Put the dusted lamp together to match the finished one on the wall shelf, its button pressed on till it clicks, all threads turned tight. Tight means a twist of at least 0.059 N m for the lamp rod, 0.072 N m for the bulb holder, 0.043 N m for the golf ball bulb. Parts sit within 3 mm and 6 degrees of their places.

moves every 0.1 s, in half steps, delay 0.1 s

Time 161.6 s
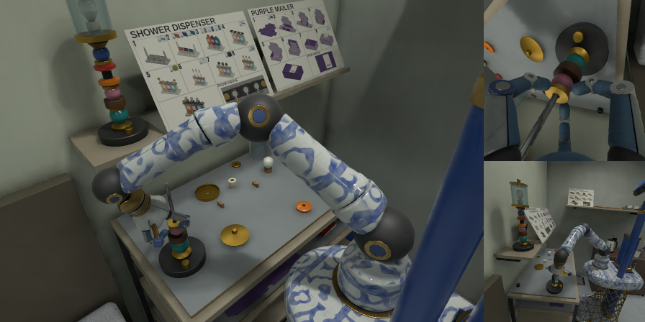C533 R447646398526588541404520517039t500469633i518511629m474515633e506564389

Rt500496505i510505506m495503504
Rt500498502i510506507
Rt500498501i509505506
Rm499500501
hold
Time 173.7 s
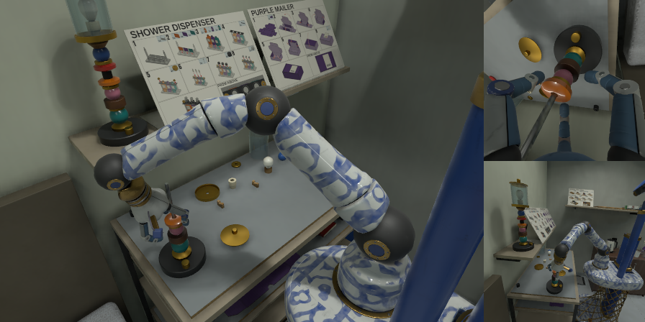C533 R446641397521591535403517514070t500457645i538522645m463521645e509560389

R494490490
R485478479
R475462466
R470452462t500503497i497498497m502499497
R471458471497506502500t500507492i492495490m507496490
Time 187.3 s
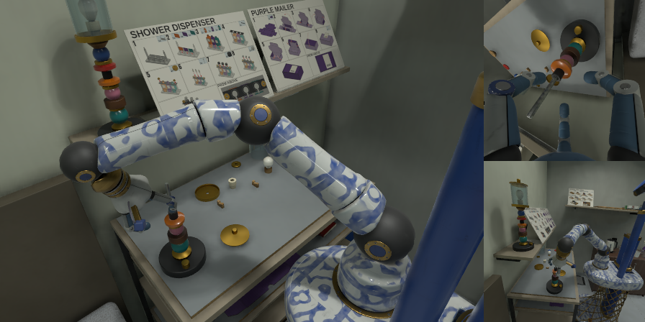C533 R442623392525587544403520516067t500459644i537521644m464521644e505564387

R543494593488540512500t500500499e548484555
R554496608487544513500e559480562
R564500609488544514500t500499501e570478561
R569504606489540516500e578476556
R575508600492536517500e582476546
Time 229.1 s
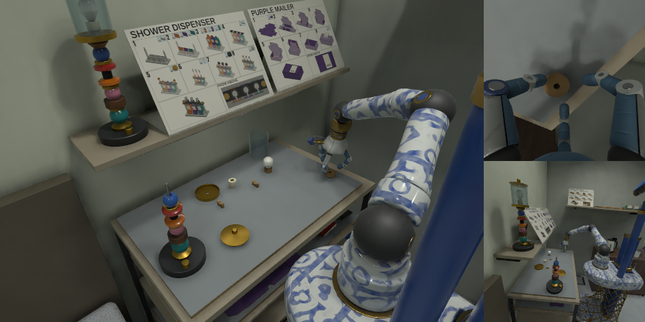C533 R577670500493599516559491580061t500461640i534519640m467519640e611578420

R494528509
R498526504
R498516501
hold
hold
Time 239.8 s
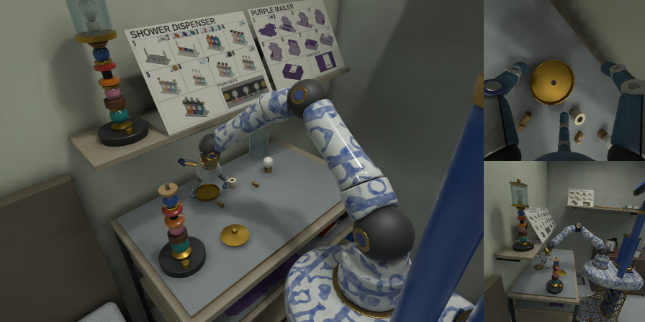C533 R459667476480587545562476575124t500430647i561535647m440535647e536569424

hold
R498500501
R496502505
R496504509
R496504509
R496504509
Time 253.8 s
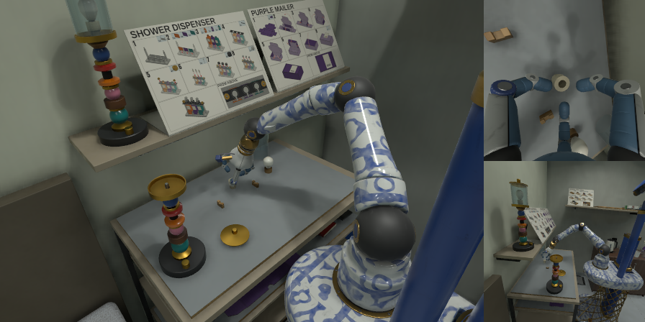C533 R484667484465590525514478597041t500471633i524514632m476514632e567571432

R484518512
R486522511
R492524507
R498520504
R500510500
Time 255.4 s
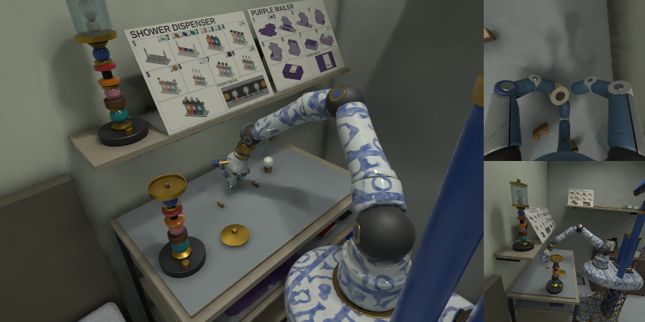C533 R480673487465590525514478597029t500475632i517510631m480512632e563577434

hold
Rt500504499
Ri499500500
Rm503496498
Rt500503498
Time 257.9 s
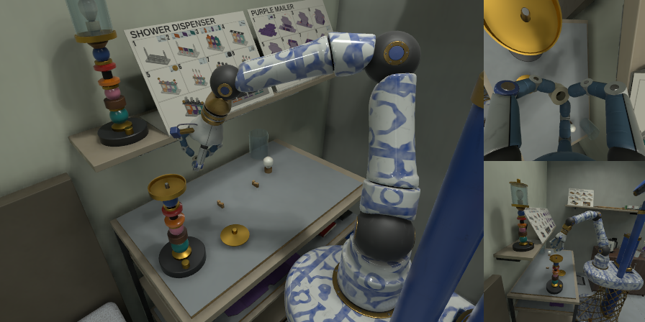C533 R462607421458589519493476597026t500476633i513508629m480513633e569540397

R460456414
R466472429499496503500m504492496
R477492455
R489508478
R495510491
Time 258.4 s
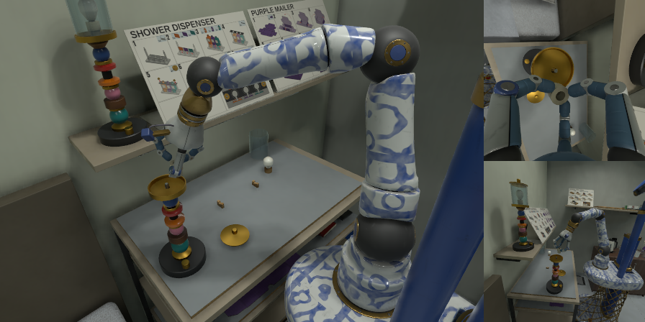C533 R454599403456588518490475596026t500476633i513508629m480512633e563536387

hold
hold
hold
R483502499
R467506496502500499500
R466512497
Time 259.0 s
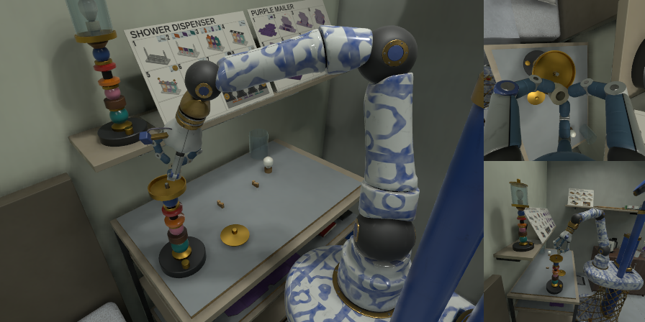C533 R452600402456588518490475596026t500476633i513508629m480512633e560536387

R476514498501500502500
R488508500
hold
hold
hold
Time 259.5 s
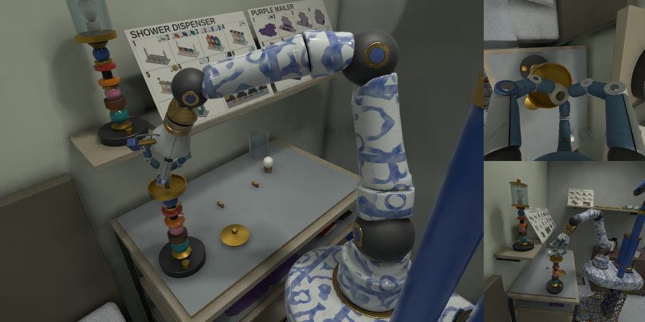C533 R446603402456588519490475596026t500476633i513508629m480512633e555537388

R500502500
R500506500
R500508500
R502508499
R502510499
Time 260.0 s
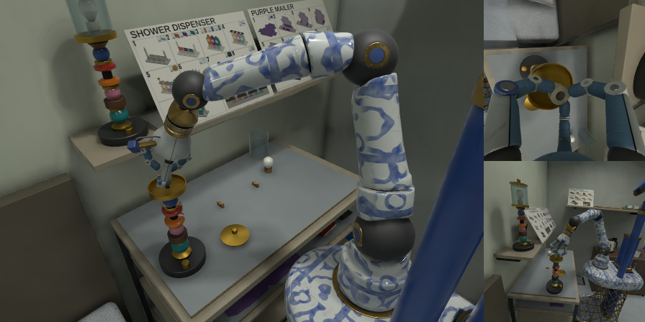C533 R446604402455588519490475596026t500476633i513508629m480512633e555537388

R501510502
R501510502
R500500500
R501498502
hold
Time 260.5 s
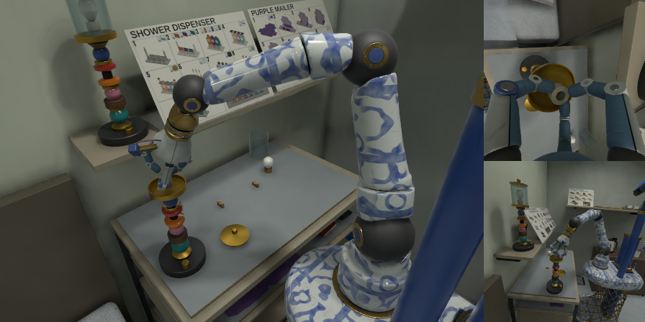C533 R446606402455588518490475596026t500475632i513508629m480512632e555537388

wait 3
Rt500505498m504495497
Rt500502499m502497499
Rt500499500m499500500
Ri501501500
Rt500498500i502501500m498501500
Rt500498500i503502500m498501500
Rt500496500i504502500m497502500
Rt500497500i508504502
Rt500499500i508504503
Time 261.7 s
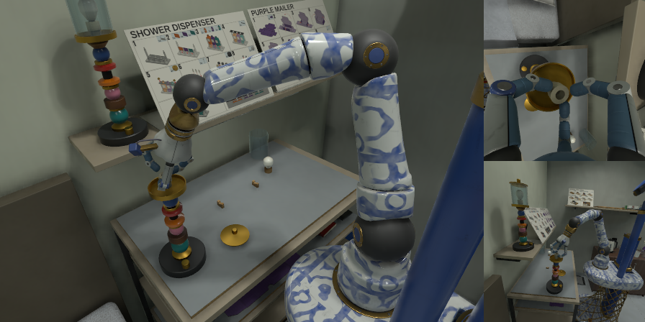C533 R446606402455588519490475596034t500471633i516510629m477514633e555537388

R500500500498500492500t500501500
R500504500492500479500i504502502
R500506500490500471500
R501506502489500470500
R502506499489500470500
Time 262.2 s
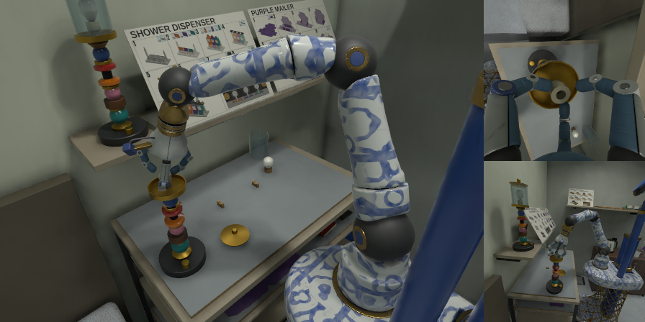C533 R447606402470594513486482597040t500472633i524514633m476514633e549540394

R502506499487500468500
R502506499487500468500
R503506498489500470500
R503504498492500479500
R502502499497500490500
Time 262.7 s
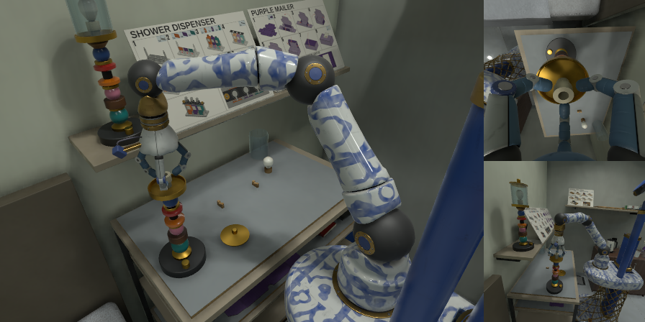C533 R448608401498600501483498599040t500472633i524514633m476514633e532550401

hold
hold
R500498500500494500500t500502500i499500500m500499500
R500498500500456500500t500503499i498499499m502498499e499510514
R500500500500416500500t500504498i495497497m505497497
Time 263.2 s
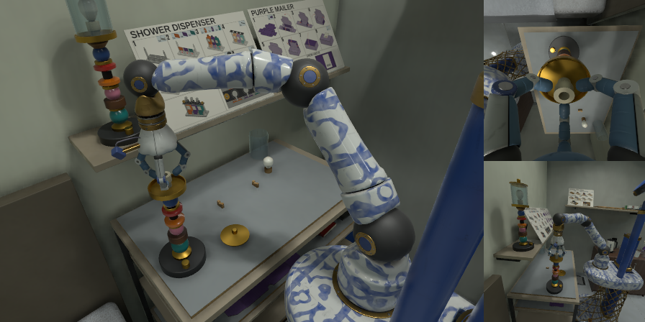C533 R449608401500600500477500597039t500473633i524514633m476514633e530551401

R500500500500400500500t500501500i499499500m501499500
R500500500500398500500t500499501e497520525
R500500500500398500500
R498500501500398500500i501501501m499501501e494524525
R499500498502398499500
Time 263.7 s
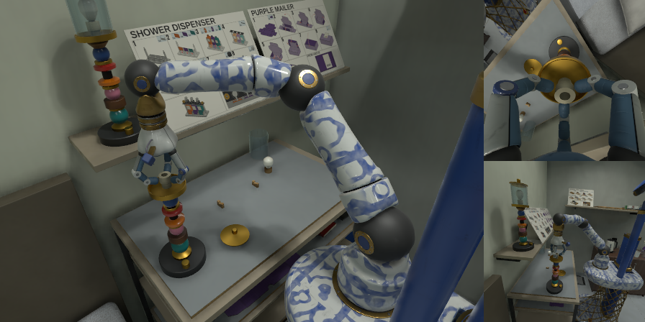C533 R449608401499600500407499537036t500474633i522512632m477512632e530556407

R500500500502396499500
R502500499500398500500e492524521
R502500499500398500500
R500500500502396499500e490526518
R499500498502398499500
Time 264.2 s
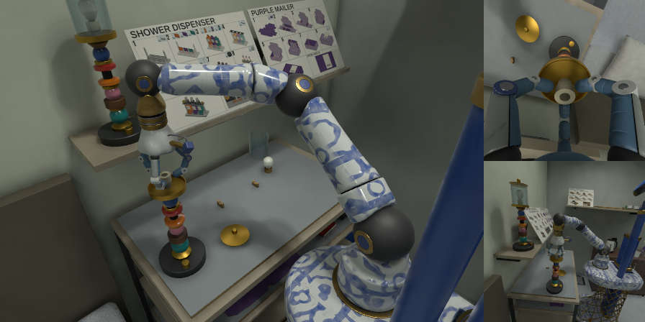C533 R449608401499600500418499443037t500473633i523513633m477513633e528562413

R500502500499398498500
R502500499500396500500e496506505
R502500499500398500500e502496499
R502500499502398499500
R500498500502398499500e500496496
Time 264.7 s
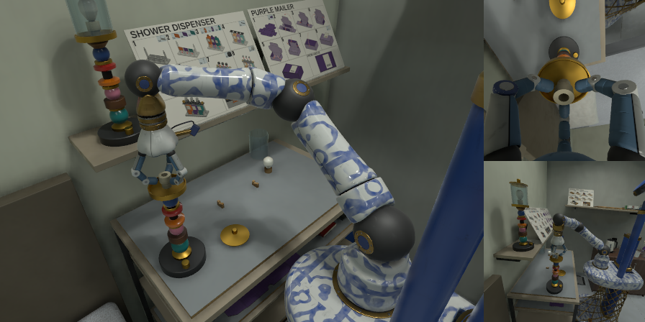C533 R449608401500600499503499400037t500473633i523513633m477513633e527566416

R500500500500398500500
R502498499500396500500e502498499
R501500502500396500500
R501500502500398500500
R501500502500404500500
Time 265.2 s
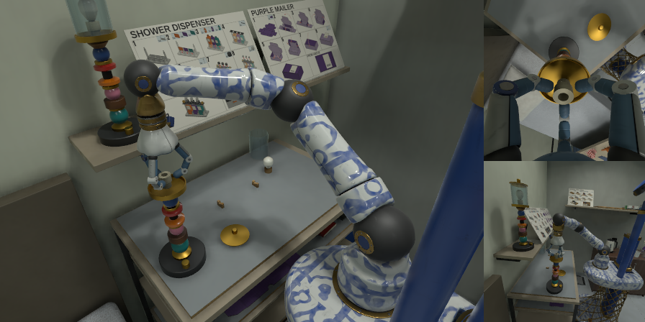C533 R449608401500600499586499448037t500473633i523513633m477513633e526566416

R500500500500442500500
R502500499500480500500
hold
Rt500503500i497498500m503499500
Rt500506500i495497500m504497500
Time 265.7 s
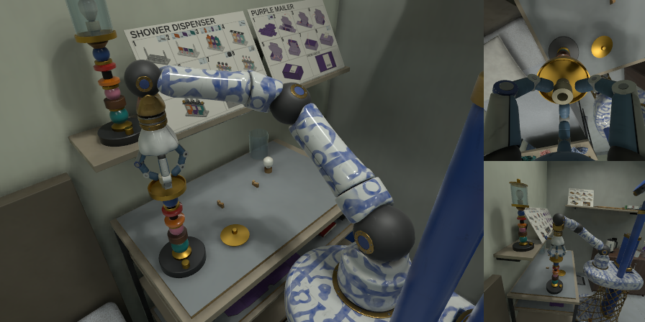C533 R449608401501600499598499482037t500474633i523513633m477513633e525569417

Rm504497500
R500498500t500499500i495497500m504497500
Ri496498500m505498500
Rt500501498i498499498m502499498
R500500500t500505497i496498496m504498496
Rt500507497i493496495m507496495
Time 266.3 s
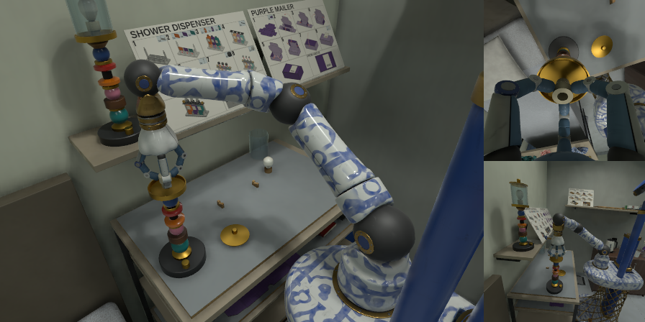C533 R449608401501600499598499482027t500476633i517510633m482510633e525569417

Rt500505498
hold
R500498500500508500500
R500498500500544500500
R499498498500580500500e505484490
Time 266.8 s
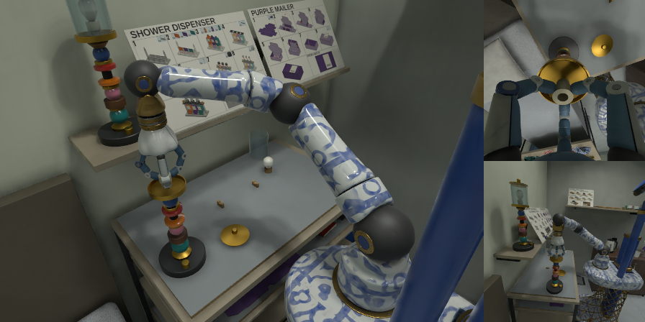C533 R449608401501600499597499475025t500478632i516509632m483510632e525568417

R501498497500596500500
R500498500500600500500
R500498500500600500500e508480486
R500498500501600502500
R499498503500602500500
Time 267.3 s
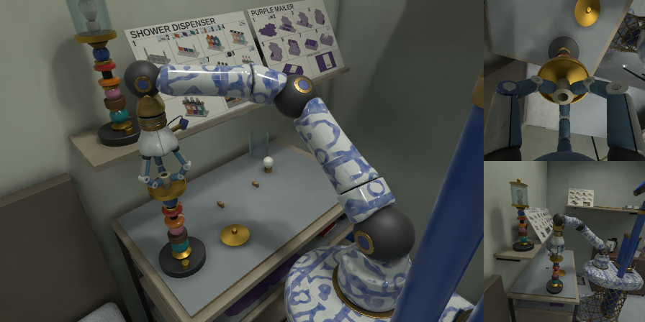C533 R449609400500600499538499408025t500478632i516509632m483511632e527563413

R500498500500600500500e506480482
R498498501500600500500
R501498502498600501500i494498496
R501498502499600503500
R501498502500600500500e504482479
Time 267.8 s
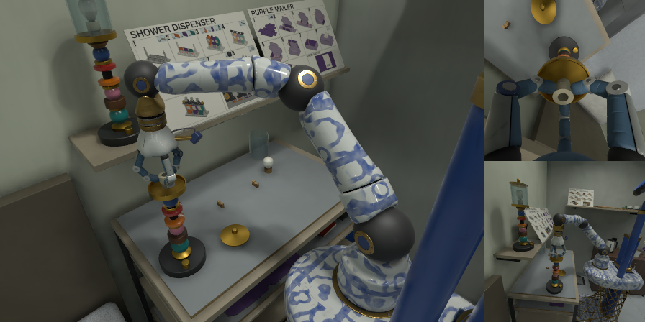C533 R449609400499600500445499416025t500478632i516510632m483511632e529557408

R501498502500600500500
R499498503500600500500
R501498502500600500500e502486480
R502498503498600501500
R502498503499600503500
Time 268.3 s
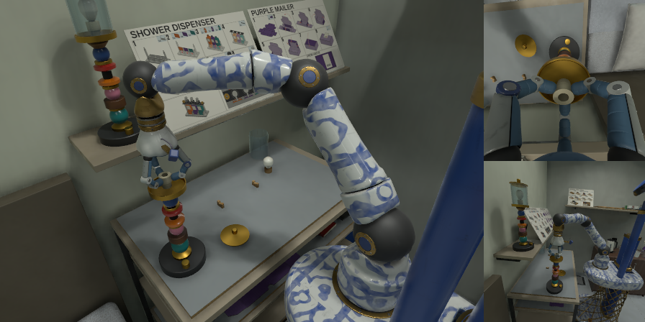C533 R448609401500600500400500497025t500478632i516510632m483511632e530552401

R503498501500600500500
R503498501500600500500
R504498502500600500500e500490481
R503498501500602500500
R503498501500600500500
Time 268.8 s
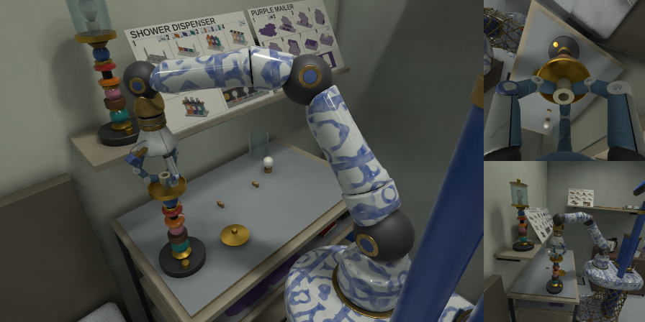C533 R448609401500600500441500581025t500478632i517510632m483511632e530548395

R503498501501600502500
R503498501501600502500e502492485
R503498501500600500500
R503498501500600500500
R503498498501600502500
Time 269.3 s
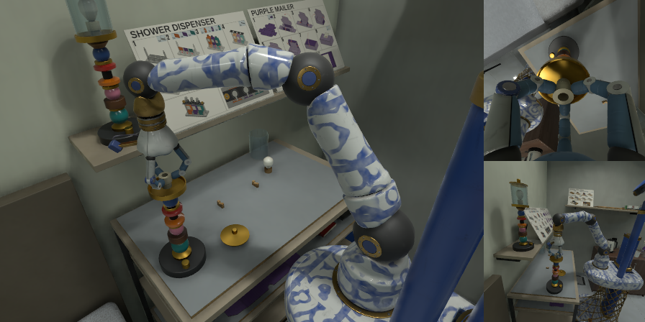C533 R449609401501600500533500594025t500478632i517510632m483511632e529546390

R503498498501600502500
R502498499500600500500t500505497i493498497
R502498499500594500500
R502498499500558500500e501498497
hold
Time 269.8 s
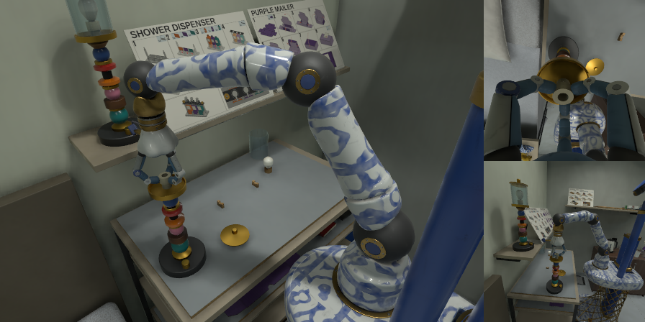C533 R449609401501600500595499532025t500478632i516510632m483511632e528544385

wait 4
Rt500502499i497499499m503498499
Rt500501500i499500500m501500500
R500498500t500499500i501500500m499500500
Rt500498500i501501500m499501500
Rt500498499i502501499m498501499
Rt500497499i502502499m498501499
Ri503502500m497501500
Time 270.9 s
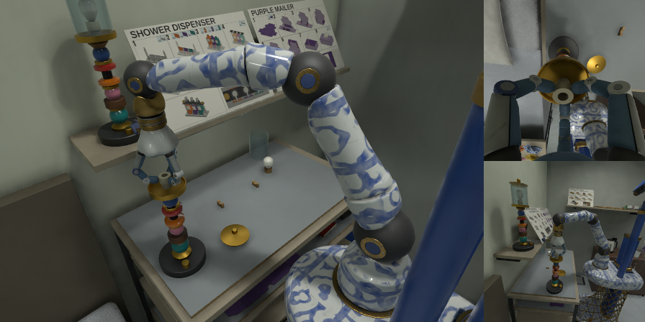C533 R449609401501600500595499530029t500475632i518511633m481512633e528544385

Rt500499500i504502500m497501500
Rt500500501
hold
R500498500500476500500
R500498500500434500500
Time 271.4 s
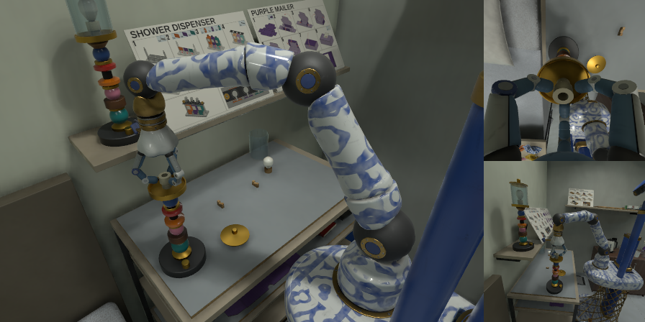C533 R449609401501600500595499530036t500473632i522513632m478513632e528544385

R500500500500406500500
R500500500500398500500
R500500500500398500500e504508521
R498500501500398500500
R498500501500396500500
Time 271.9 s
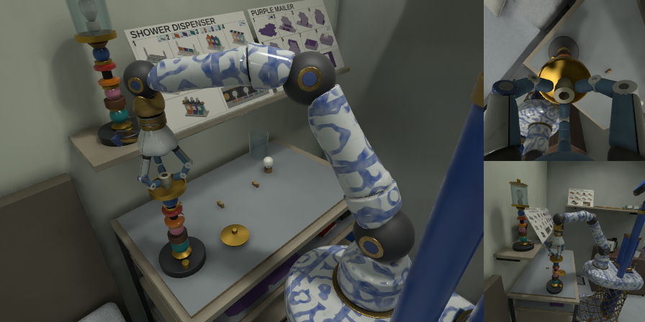C533 R449609401501600500543499590036t500473633i523513632m478513632e529545389

R500500500500396500500
R500500500500396500500
R500500500500398500500e500510523
R499500498499398498500
R500500500501398497500
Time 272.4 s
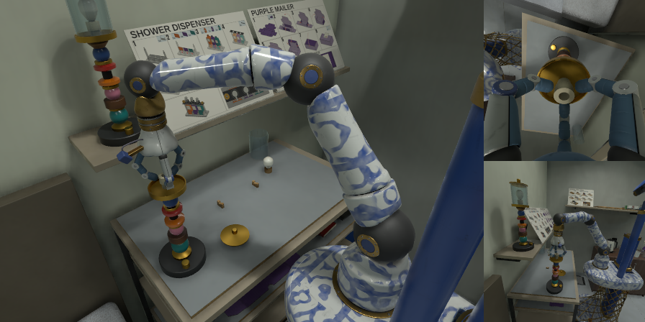C533 R449609401500600501447499585036t500473633i523513632m478513632e530547394

R500500500500398500500
R500500500500396500500e500514528
R500500500500396500500
R499500498500396500500
R501500497502398499500e497518525
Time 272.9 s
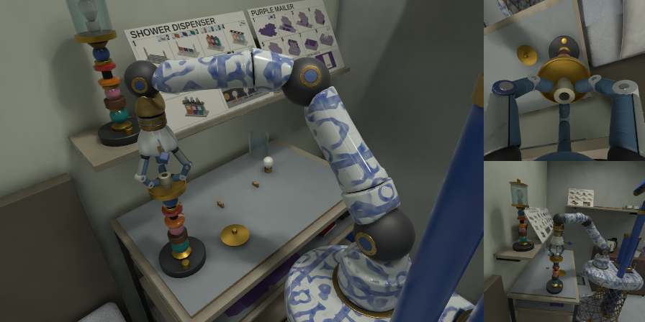C533 R448609401499600500400499502036t500473633i523513632m478513632e530551401

R502500499502398499500
R501500502499398498500
R500500500499396498500
R500500500500396500500e494524525
R502500499500398500500
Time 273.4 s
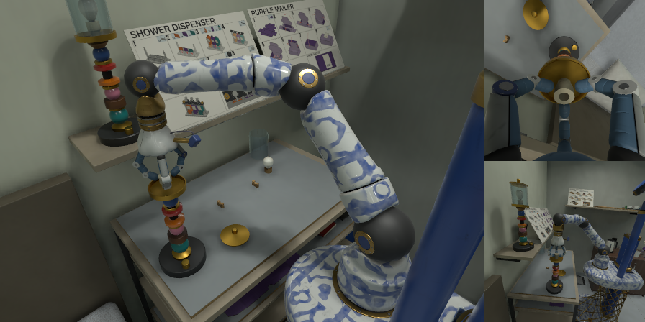C533 R448609401500600500444499417036t500473633i523513632m478513632e529556407

R502500499500396500500
R502500499500396500500e492524521
R502500499502398499500
R500500500502398499500
R500500500500396500500e490526518
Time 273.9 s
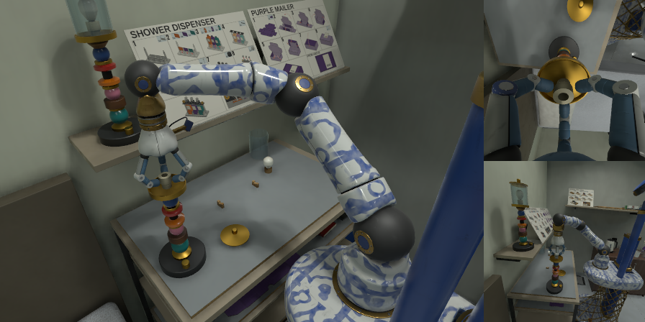C533 R449608401500600499539499408036t500473633i523513632m478513632e528562413

R501500502500396500500
R501500502500422500500
R501500497500464500500
R500500500500492500500
hold
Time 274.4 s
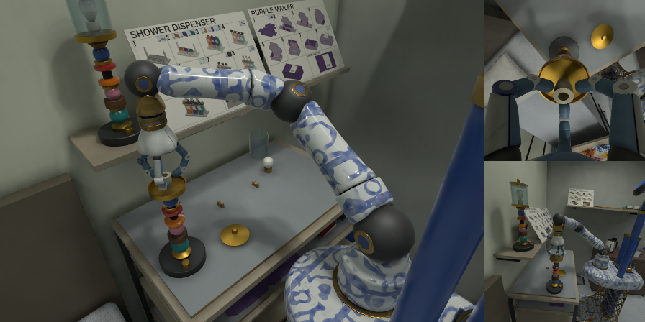C533 R449608400500600499592500460036t500473633i523513632m478513632e526567416

R500500500t500506500i496498500m504498500
hold
Rt500505500i496498500m504498500
Rt500498500i496498500m504498500
Ri496497501m504497501
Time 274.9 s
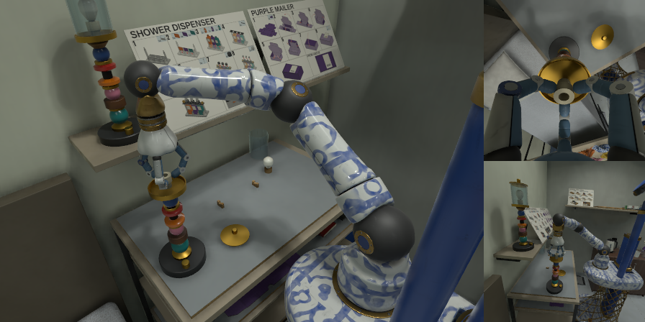C533 R449609401500600499592500460028t500478633i519511632m481511632e526567416

Rt500499499i500499500m500499500
Rt500503499i498499498m502499498
Rt500505498i495498496m505497496
Rt500506497i493496495m507496495
hold
Rt500504498i494497497
Rt500502499i497498498m504498498
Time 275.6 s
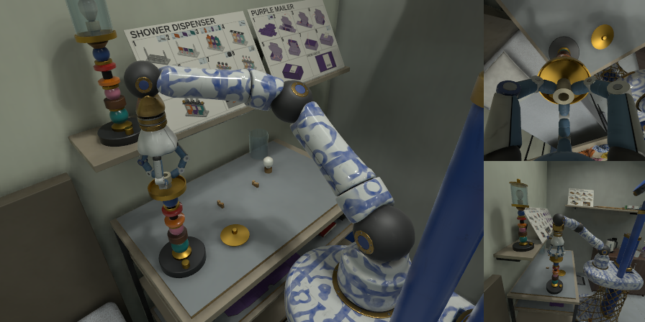C533 R449609401500600499592500460024t500478632i517510631m483510632e526567416

R500498500500522500500
R500498500500564500500e503490493
R500498500500592500500t500503499i496498498
R500500500500598500500t500504498i495498497m505497497
R500500500500600500500i494497497m506496497e510478485
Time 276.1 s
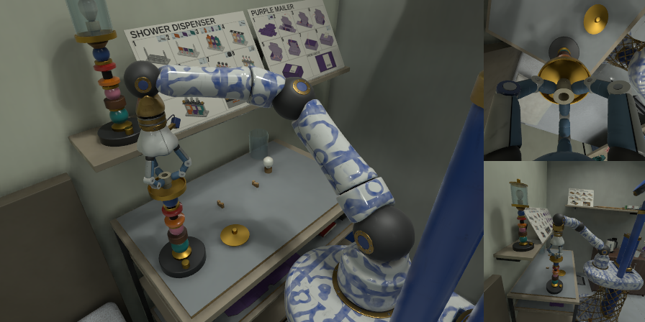C533 R449609400500600499560499420025t500478632i517510632m483510632e527565415

R500498500500602500500t500504498
R500498500500600500500
R500498500500600500500e509480480
R500498500498600501500
R500498500499600503500
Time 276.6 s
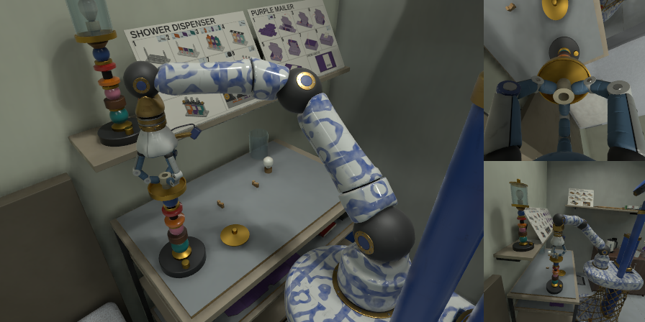C533 R448609400500600500468500405025t500479632i517510632m483510632e529558409

R500498500500600500500e505482481
R500498500500600500500
R501500502500600500500
R503498501500600500500
R501498502500600500500e502486480
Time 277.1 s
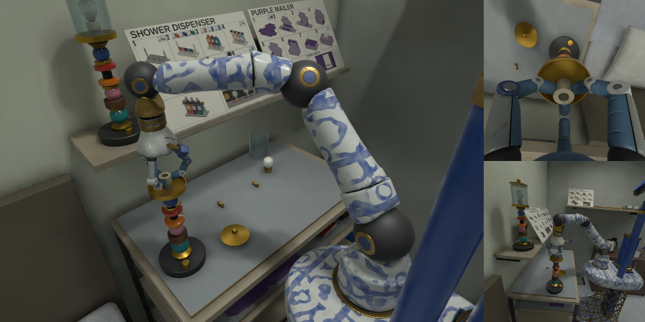C533 R448609401500600500404500472024t500479632i517510632m483510632e530553403

R501498502501600502500
R501498502501600502500
R500498500498600501500
R502498499498600501500e500492484
R503498501500600500500
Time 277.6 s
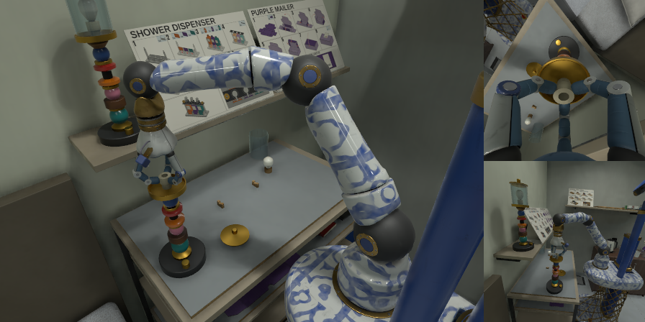C533 R448609401500600500422500563024t500479632i517510632m483510632e530549396

R501498502500600500500
R502498499501600502500
R502498499501600502500
R502498499500600500500
R502498499500600500500e499496487
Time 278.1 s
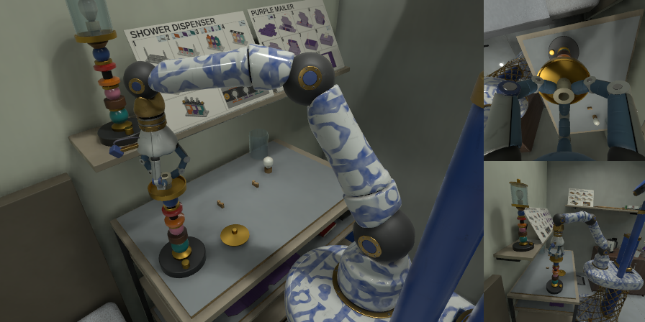C533 R449609401501600500508500600025t500479632i517510632m483510632e529546391

R502498499501600502500
R503498501501600502500
R502498499500600500500
R500498500500600500500
R500498500500600500500
